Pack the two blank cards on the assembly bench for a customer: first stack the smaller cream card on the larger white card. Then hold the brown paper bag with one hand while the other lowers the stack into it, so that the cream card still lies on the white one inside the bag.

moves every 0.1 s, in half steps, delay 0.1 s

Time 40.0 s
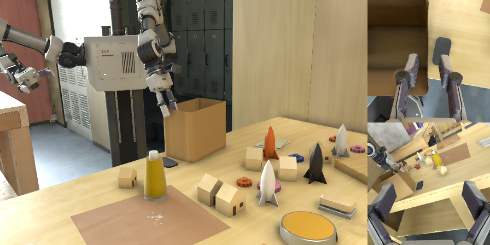C514 R367535549573507432436544436096e281478623 L487560522531591471432500427032e466467604

hold
hold
L504498503
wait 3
R516498501495496503500 L502478502
R533500500489490504495 L504454503
R556502496482484507500 L508424503500498500500
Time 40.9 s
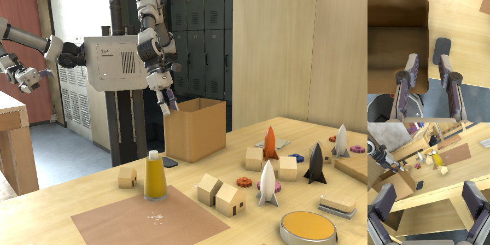C514 R368535548574507433437542434096e283477621 L487557522531590471432500427032e467466604

R570506494478478508492 L515410507502494502500
R582508494474474510500 L538408513501484508500
R585508493472474509496 L563424522500474512500
R585506493472474511500 L579442524499466516500
R582506494472474511497 L583456525499464516540
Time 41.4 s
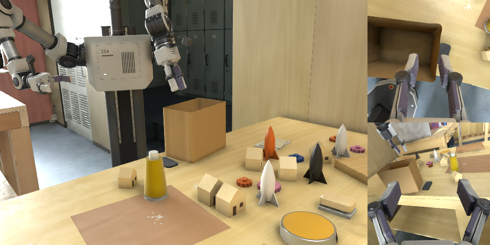C514 R387537546586501449450521416084e313465599 L496537525529592475443496418032e472457611

R582508494472474509500 L583466527499462516540
R583508493472474509496 L582476529499462514540
R583508493472474509500 L583486527499462514540
R583508493472474511497 L583494527499462514522
R582508494472474511500 L583504527499462514500
